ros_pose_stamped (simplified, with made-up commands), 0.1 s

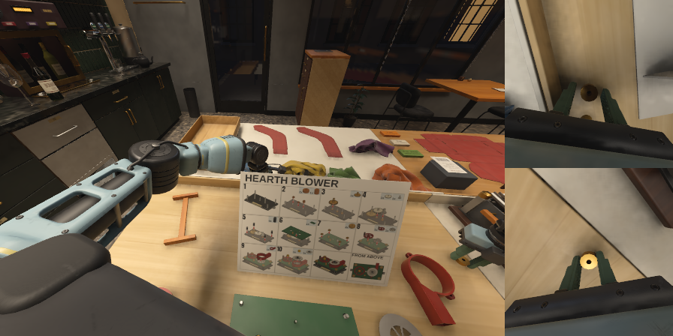R 606 -494 16, 1 0 -100, -33 -94 0, 27. L 625 141 17, -3 -25 -97, -99 11 1, 44. Base. Camera 184 31 559, 71 27 -65, 36 -93 0
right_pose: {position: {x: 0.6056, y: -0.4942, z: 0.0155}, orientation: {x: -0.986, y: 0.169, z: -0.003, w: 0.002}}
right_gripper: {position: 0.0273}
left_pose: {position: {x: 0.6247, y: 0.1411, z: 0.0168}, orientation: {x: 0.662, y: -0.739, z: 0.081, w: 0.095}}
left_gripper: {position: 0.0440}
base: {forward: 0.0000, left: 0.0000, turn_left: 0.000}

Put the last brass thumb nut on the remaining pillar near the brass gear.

right_pose: {position: {x: 0.6050, y: -0.4948, z: 0.0146}, orientation: {x: -0.986, y: 0.169, z: -0.002, w: 0.000}}
right_gripper: {position: 0.0000}
left_pose: {position: {x: 0.6247, y: 0.1402, z: 0.0166}, orientation: {x: 0.661, y: -0.740, z: 0.082, w: 0.091}}
